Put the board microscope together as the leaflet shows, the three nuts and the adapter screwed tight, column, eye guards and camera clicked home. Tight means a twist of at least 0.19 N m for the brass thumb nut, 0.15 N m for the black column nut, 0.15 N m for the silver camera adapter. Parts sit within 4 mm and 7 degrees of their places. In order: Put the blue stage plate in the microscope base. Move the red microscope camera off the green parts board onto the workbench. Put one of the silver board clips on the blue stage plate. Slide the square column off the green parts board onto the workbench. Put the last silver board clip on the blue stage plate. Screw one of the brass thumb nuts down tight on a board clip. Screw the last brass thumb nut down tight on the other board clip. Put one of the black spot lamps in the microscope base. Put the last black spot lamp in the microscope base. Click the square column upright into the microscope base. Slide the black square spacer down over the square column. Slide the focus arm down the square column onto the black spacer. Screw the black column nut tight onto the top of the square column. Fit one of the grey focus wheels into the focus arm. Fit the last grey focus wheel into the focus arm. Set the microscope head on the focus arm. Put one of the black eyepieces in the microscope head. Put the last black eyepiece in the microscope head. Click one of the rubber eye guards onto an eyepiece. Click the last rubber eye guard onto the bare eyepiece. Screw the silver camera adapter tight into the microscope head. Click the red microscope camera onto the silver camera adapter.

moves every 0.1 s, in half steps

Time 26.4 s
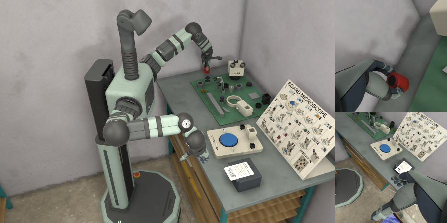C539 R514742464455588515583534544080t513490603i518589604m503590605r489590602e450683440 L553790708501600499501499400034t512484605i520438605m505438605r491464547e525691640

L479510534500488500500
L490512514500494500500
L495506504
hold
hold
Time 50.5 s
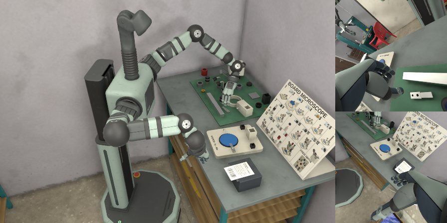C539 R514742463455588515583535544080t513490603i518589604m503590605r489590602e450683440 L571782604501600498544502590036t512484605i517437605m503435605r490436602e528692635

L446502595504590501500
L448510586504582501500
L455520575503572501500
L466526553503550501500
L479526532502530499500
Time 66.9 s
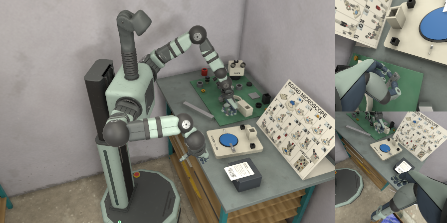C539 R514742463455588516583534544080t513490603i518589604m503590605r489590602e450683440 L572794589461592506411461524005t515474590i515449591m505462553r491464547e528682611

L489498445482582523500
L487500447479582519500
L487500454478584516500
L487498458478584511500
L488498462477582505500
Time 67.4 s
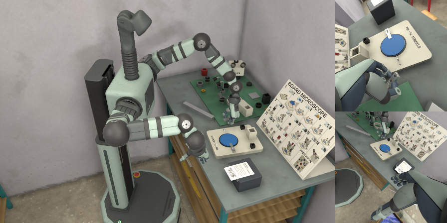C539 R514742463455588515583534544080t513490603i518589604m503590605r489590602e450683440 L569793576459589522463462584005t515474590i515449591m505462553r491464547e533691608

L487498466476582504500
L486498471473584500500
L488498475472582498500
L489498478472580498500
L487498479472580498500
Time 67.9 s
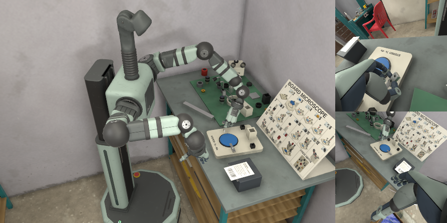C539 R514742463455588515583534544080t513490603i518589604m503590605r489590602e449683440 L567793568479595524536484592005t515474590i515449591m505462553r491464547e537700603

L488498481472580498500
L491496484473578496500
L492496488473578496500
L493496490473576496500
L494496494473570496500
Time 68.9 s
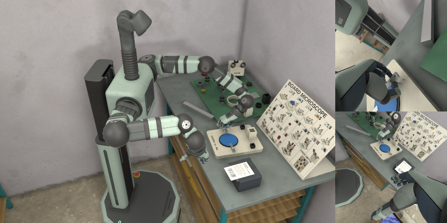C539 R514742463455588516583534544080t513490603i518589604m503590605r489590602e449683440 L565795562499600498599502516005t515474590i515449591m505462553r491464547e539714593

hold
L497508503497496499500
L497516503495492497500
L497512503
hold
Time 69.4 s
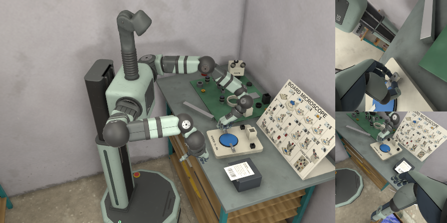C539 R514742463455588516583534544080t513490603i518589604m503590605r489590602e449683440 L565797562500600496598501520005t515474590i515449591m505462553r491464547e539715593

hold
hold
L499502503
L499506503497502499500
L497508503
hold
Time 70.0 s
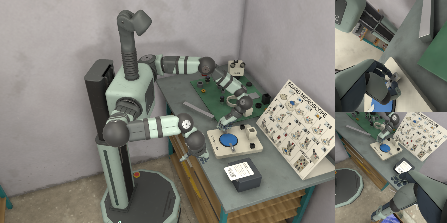C539 R514742463455588516583534544080t513490603i518589604m503590605r489590602e449683440 L565799562500600495598501519006t515474590i515449591m505462553r491464547e539716593

L498502501
L498500501
hold
hold
L499502503
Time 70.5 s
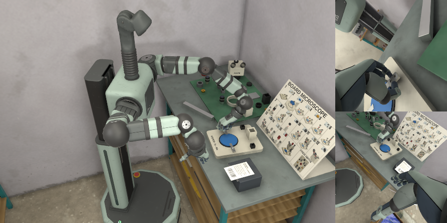C539 R514742463455588516583534544080t513490603i518589604m503590605r489590602e449683440 L565799562500600495598501519006t515474590i515449591m505462553r491464547e539716593

L499504504503500501500
L499506503
L497508503
L497508503
L497506503
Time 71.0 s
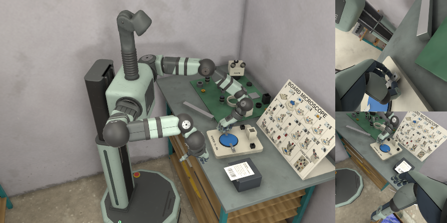C539 R514742463455588516583534544080t513490603i518589604m503590605r489590602e449683440 L565801562499600496598501519006t515474590i515449591m505462553r491464547e539719593

L498506501
L498504501
hold
L497502503
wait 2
Lt501496499i501504499
Lt500499500i500501500
Lt500501500i500499500
hold
Lt500501500i500499500
Lt500502500i500498500
Lt499504501i499496500
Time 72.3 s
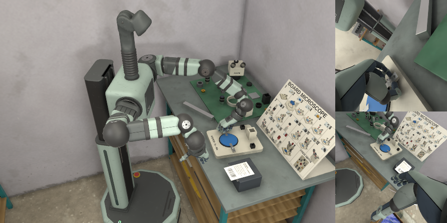C539 R514742463455588516583534544080t513490603i518589604m503590605r489590602e450683440 L565802562500600496598501519007t515475590i515448591m505462553r491464547e539720593

Lt499507501i499492500m500501503r500501502
Lt499507501i498492501m500500505r500501504
Lt499507501i498493501m500500505r500500505
L499498503i499495501m500500505r500501505
L499486503t500502501i499498501m500501505r500501505
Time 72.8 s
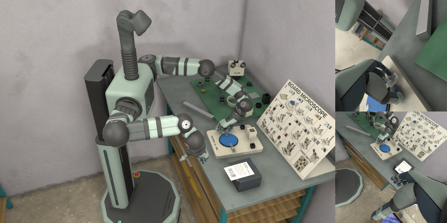C539 R514742463455588516583534544080t513490603i518589604m503590605r489590602e450683440 L565802562500600496598501519018t514482590i514440591m505463558r491465552e539719593

L499474503t500499500i500501500
L499470503t501495499i501505499m500500501r501500500
L499474503t500494498i501507498m500500497r500500497
L497484503t500499500i500500501m500500501r500500501
L497494503500498500500t500499500i500501500m500500501r500500501
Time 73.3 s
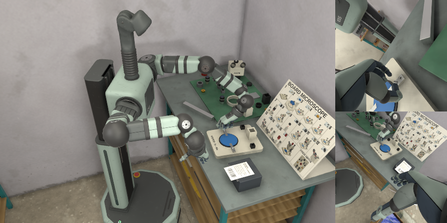C539 R514742463455588516583534544080t513490603i518589604m503590605r489590602e449683440 L565796562500600496598501519012t514478589i514444590m505464560r492466553e539715594

Lt500502501i499497501m500500502r500500502
hold
L499498504500498500500
L507492517500486500500
L519488532500470500500
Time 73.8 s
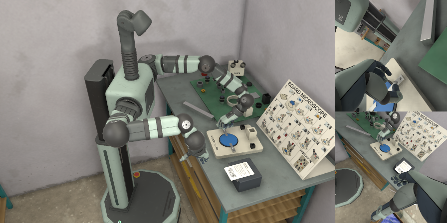C539 R514742463455588516583534544080t513490603i518589604m503590605r489590602e449683440 L566795563500600497597501524015t514480590i514441591m505464562r492466555e539714595

L535480552500446500500
L547474569502426499500
L555470579503416501500
L557468580501412502500
L557466580500412500500
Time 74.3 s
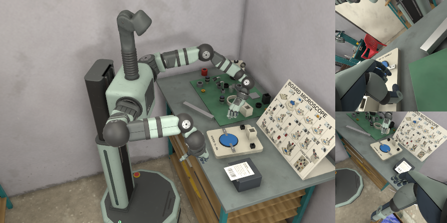C539 R514742463455588515583534544080t513490603i518589604m503590605r489590602e449683440 L578790579500600498567501574015t514480590i514441591m505464562r492466555e538708616

L557466580500414500500
L553470573501420502500
L545476563503430501500
L534482546502448499500
L520486529500466500500
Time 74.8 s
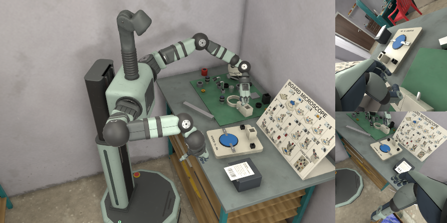C539 R514742464455588515583534544080t513490603i518589604m503590605r489590602e450683440 L592782598501600499500501600015t514480590i514441591m505464562r492466555e533701631

L509492516500484500500
hold
hold
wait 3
L496498499
hold
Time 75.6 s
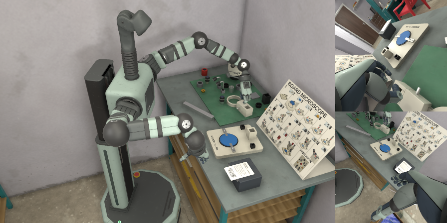C539 R514742463455588515583535544080t513490603i518589604m503590605r489590602e450683440 L594781601501600499489501599015t514480590i514441591m505464562r492466555e532700632

L497498499
L497498499500498500500
hold
B500499500
B504492500
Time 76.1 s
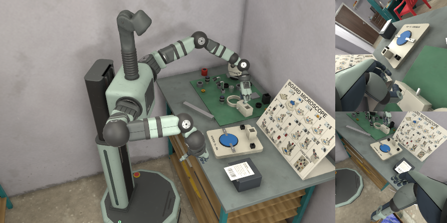C539 R514742463455588515583534544080t513490603i518589604m503590605r489590602e449683440 L594781601500600499488501599015t514480590i514441591m505464562r492466555e532700632

B511480500
B519467500
B524457500
B526453500
B525455500
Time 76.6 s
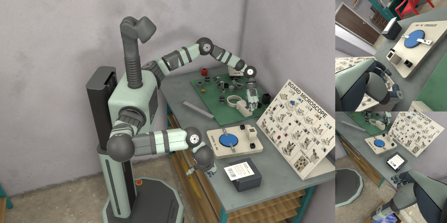C539 R521743443455588516583535544080t513490603i518589604m503590605r489590602e456683420 L601781580500600499488501599015t514480590i514441591m505464562r492466555e538700611

B522462500
B515473501
B507487500
hold
hold
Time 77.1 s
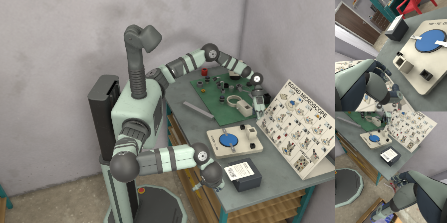C539 R524743430455588516583534544080t513490603i518589604m503590605r489590602e459683407 L604781567500600499488501599015t514480590i514441591m505464562r492466555e542700599

hold
hold
hold
hold
hold
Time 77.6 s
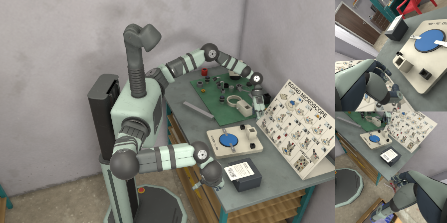C539 R524743430455588516583534544080t513490603i518589604m503590605r489590602e460683407 L605781567500600499488501599015t514480590i514441591m505464562r492466555e542700599

hold
Lt500500501i500500501
Lt501503505i500495507m499499506
Lt501511512i501484513m499494523
Lt501520513i502476511m499473539
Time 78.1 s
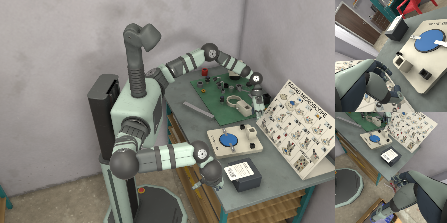C539 R524742430455588515583534544080t513490603i518589604m503590605r489590602e460683407 L604781568500600499488501599023t515484596i514434600m504463571r492466555e542700599

Lt500523508i505478505m501455535
Lt499520501i504489501m501459519
Lt498511499i504495500
Lm500486500
Lt499502500m500491500
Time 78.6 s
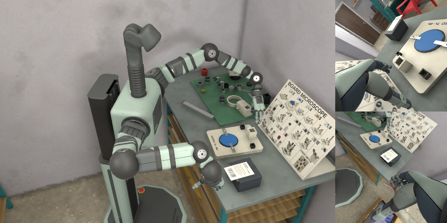C539 R524742430455588515583534544080t513490603i518589604m503590605r489590602e460683407 L604781568500600499488501599081t513510603i520413605m505416606r492466555e542700599

Lt500495501i500501500m500502500
L491500518500492500500t500491501i500504500m500509499
L483502539500480500500t500488501i500507500m500511500
L472504570500462500500i500508499m500510500
L468506598502446499500t500494500m500510500
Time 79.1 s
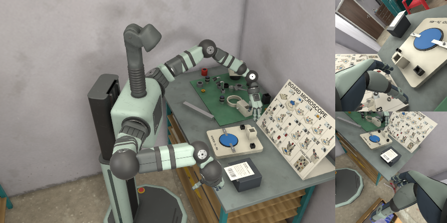C539 R524742430455588515583535544080t513490603i518589604m503590605r489590602e460683407 L602781573500600499478501597067t513501605i520420607m505422605r492466555e538695604

L480506614502430499500t500497499i500506499m500511500
L499506614500420500500t500497498i500507500m500505500
L529504596501414502500t500494499i500510500m500505500
L558502576503414501500t500491500i500505500m500504500
L586504552504418499500t500495500i500505500
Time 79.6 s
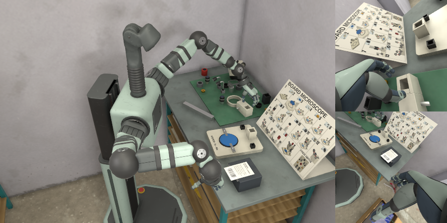C539 R524742431455588515583534544080t513490603i518589604m503590605r489590602e460683407 L605783603500600500415500552044t513491604i519433605m505434605r492466555e530691613

L602510530502424499500t500495500
L604518511502436499500t500499500i500501500
L594526499502450499500t500495499i500503499m500503499r500500499
L569524493502464499500t500498500i500501500m501500500r500500501
L546516492502478499500t500497500i500502500m500501500r500500501
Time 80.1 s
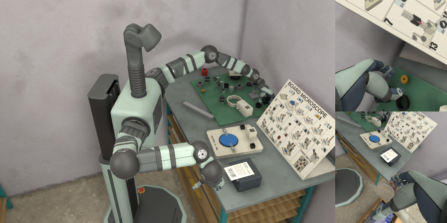C539 R525742430455588515583535544080t513490603i518589604m503590605r489590602e460683407 L630788608499600501400499500035t513485604i519437605m505437605r492466555e543706600

L523506493499490498500t500501500i500499500m500498500
L505500496499496498500m500499500
hold
hold
hold
hold
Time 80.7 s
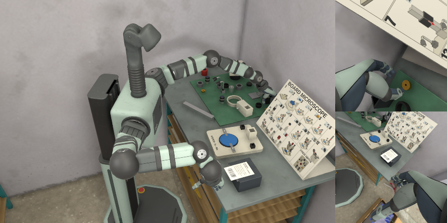C539 R524742430455588515583534544080t513490603i518589604m503590605r489590602e460683407 L633789607500600501400500495037t513486604i519436605m505436605r492466556e545709598

L496512499
L493526498499502498500
L491536499
L491540499
L494536500
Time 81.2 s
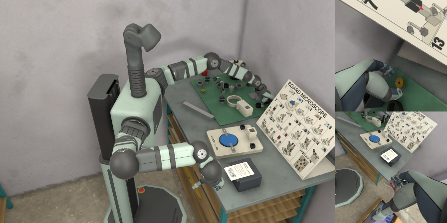C539 R524742430455588515583534544080t513490603i518589604m503590605r489590602e460683407 L632797607501600501400501496037t513486604i519436605m506436605r492466556e545713598

L496526499
L497512499
hold
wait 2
Lt500497500i500502500m500503500
Lt500495500i500504500m500505500
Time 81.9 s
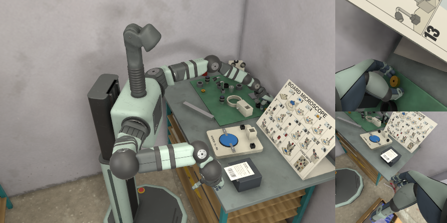C539 R524742430455588515583534544080t513490603i518589604m503590605r489590602e460683407 L632800606501600501400501496037t513486604i519436605m506437605r492466556e546716598

hold
L496498501t500496500i500504500m500505500
Lt500497500i500504500m500505500
Lt499497500m500505500
Lt499497500i500503500m500505500
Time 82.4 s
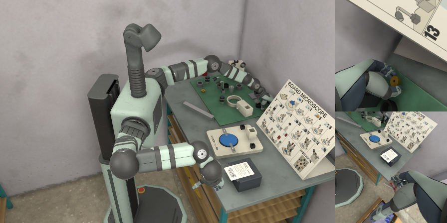C539 R524742430455588515583534544080t513490603i518589604m503590605r489590602e460683407 L632800606501600501400501496025t513480604i519442605m505444605r492466556e546716598

Lt500496500i500503500m500505500
Lt500501500i500503500m500499500
Li500503500m500499499
Li500504500
Lt500499500i500499500m500501500
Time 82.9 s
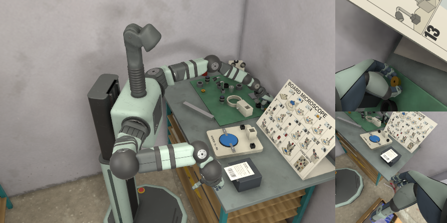C539 R524742430455588515583535544080t513490603i518589604m503590605r489590602e460683407 L632800606501600501400501496022t512481604i520447605m506445605r492466556e546716598

L498492501t501490498i500502499m500505499r500500498
L498482501t501485497i499505499m499507498
L498476501t501489498i500504499m499505498r500500497
L496476499t501488497i499506498m499507497
L497480499t501487496i499507498m500508497r500500498
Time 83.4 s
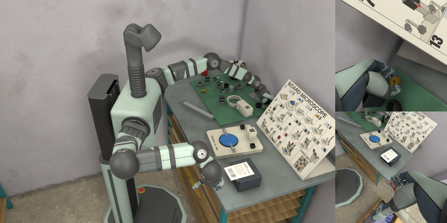C539 R524742430455588515583535544080t513490603i518589604m503590605r489590602e460683407 L632796607501600501400501496018t513477604i520447605m505446605r492466553e545713598

Lt501485496r500500498
Lt501484496i499507498m500509497r500500498
Lr500500498
Lr500500498
L488492495
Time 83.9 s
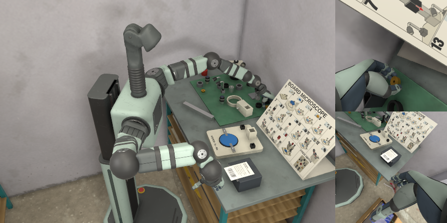C539 R524742430455588515583535544080t513490603i518589604m503590605r489590602e460683407 L632796606501600501400501496018t513477604i520447605m505446605r492466550e545712598

L473480488500498500500t500485495r500499498
L448464477500494500500
L423448464500490500500
L406444450500488500500t500484495i499508498m500510496r500499499e456404514
L396452437500488500500t501481494i499509497m500511495r500499499
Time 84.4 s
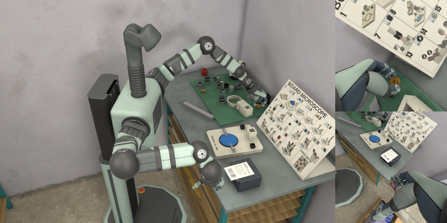C539 R524742430455588515583535544080t513490603i518589604m503590605r489590602e460683407 L614785596501600500401501488017t513477604i520447605m505446605r492465548e538692601

L392468425500486500500t501479493i499510497m500512495
L395484416501484502500t501478492i498510496m500513494r500499499
L401494406501484502500
L408498397501484502500
L417500392501486502500
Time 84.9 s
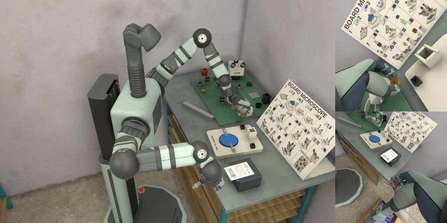C539 R524742430455588515583535544080t513490603i518589604m503590605r489590602e460683407 L588781571501600500403501474017t512477604i519448604m506446605r492463547e532677591

L426502387500486500500t502480493i499507498m499512495
L437506382500484500500t502484495i499505498m499510496
L447512380500484500500t502483495i499506498
L456520384500486500500t502481494i499508498m499511496
L468524393498488501500t502478492i499509497m499512494
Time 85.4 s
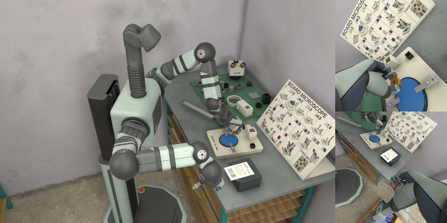C539 R524742430455588515583534544080t513490603i518589604m503590605r489590602e460683407 L573785539501600501408501462017t512477604i520448605m506446605r492463547e533677557

L477528415498490501500t503477492m499513494
L486528450498494501500i498509497
L493522477500496500500t502480493i498508497m499512495
Lt502482494i498506498m499511496
L498502501t501484495i499505498m499509496
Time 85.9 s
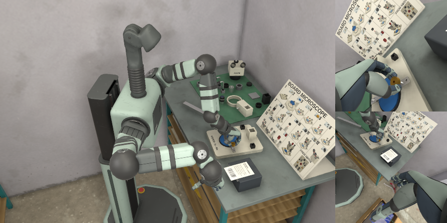C539 R524742430455588515583534544080t513490603i518589604m503590605r489590602e460683407 L571790529501600501409501458017t513477604i519448605m505446605r492463547e532684544

Li499506498
Lm500510496
hold
hold
L501498504
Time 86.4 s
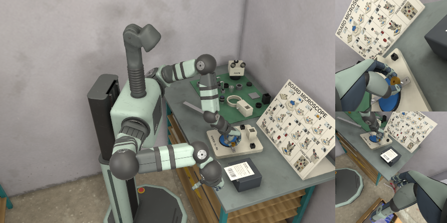C539 R524742430455588516583534544080t513490603i518589604m503590605r489590602e460683407 L571790529501600501409501458017t513477604i520447605m505446605r492463547e532684544

L502498506
L499500504
hold
hold
L500508500
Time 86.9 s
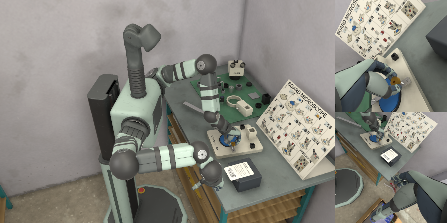C539 R524742430455588516583534544080t513490603i518589604m503590605r489590602e460683407 L571791529501600501409501458017t513477604i520447605m505446605r492463547e533684544

L504518499503500501500
L502514499
hold
hold
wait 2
L501500502
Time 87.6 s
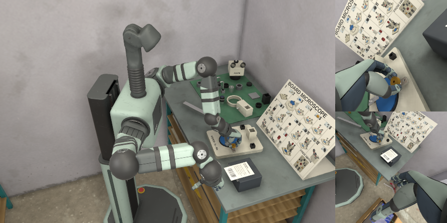C539 R524742430455588515583534544080t513490603i518589604m503590605r489590602e460683407 L572793529500600502409501458017t513477604i520447605m505446605r492463547e533686543

L501502502
L501504502
L499504503
L499506503m499511495
L499508504t501481494i499508498
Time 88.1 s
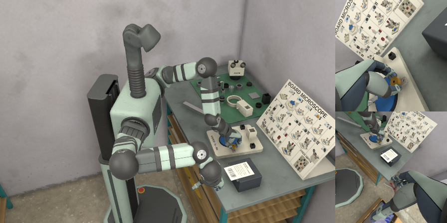C539 R524742430455588516583534544080t513490603i518589604m503590605r489590602e460683407 L572794529500600502409501458017t513477604i520448605m505446605r492463547e534687543

Lt500484496i499506499m500510496
Lt500484495
Lt501481494i499506498m500510496
Lt500483495i499505498m499509496
L501500502t501481494i499506498m499510496
L501502502t501478492i499507497m499511495
L499504503t501476491i499508497m500512494
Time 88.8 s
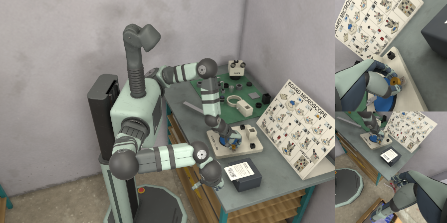C539 R524742430455588516583534544080t513490603i518589604m503590605r489590602e460683407 L572795529500600502409501458017t513478604i520449604m505447605r492463547e534688542

hold
L499502503500504500500
L501502502500524500500
L501502502500548500500
L499502503500570500500e515484554
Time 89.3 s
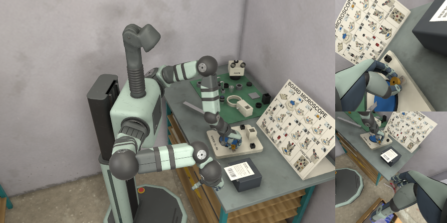C539 R524742430455588516583534544080t513490603i518589604m503590605r489590602e460683407 L572795529501600502402501481017t513478604i520449604m506447604r492463547e534687545

L498504501498586501500
L500504500498590501500
L498502501498588501500
L498502501498584501500
L500502500498588501500
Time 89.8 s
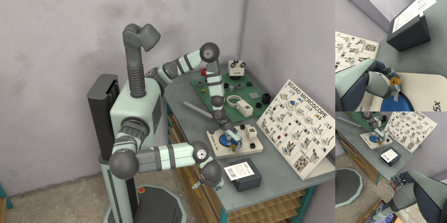C539 R524742430455588515583534544080t513490603i518589604m503590605r489590602e460683407 L571795528501600501418500557017t513478604i520450604m506448604r492463547e539684569

L500502500497594499500
L499502498497600499500
L499502498498608501500i499506498m499510496
L499502498496614501500
L498502501496616499500
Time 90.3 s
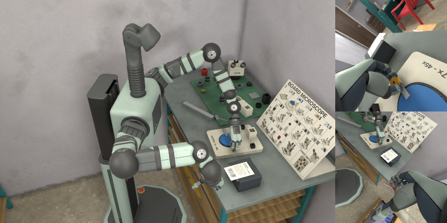C539 R524742430455588515583534544080t513490603i518589604m503590605r489590602e460683407 L571795529501600499502501600017t514478604i520449604m505448604r492463547e542690579

L498500501497616499500
L497502499498618501500
L497502499498618501500
L498502501498616501500
L498502501498616501500
